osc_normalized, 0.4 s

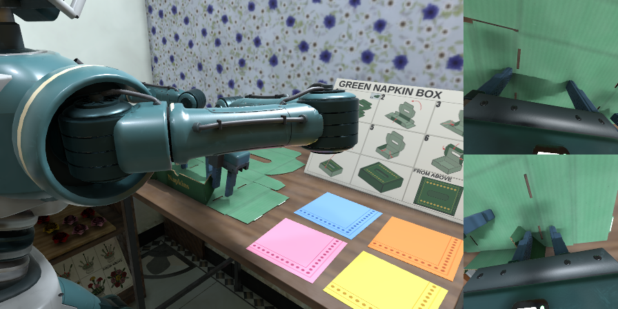R 399 -85 34, 0 17 -99, 0 -99 -17, 36. L 453 81 15, 1 0 -100, -2 -100 0, 110. Base. Camera -129 -625 421, 67 64 -37, 69 -73 -1

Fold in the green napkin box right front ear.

[0.325, -0.247, 0.060, -0.081, -0.007, 0.000, -0.27, 0.000, 0.000, 0.000, 0.000, 0.000, 0.000, -1.00, 0.000, 0.000, 0.000]
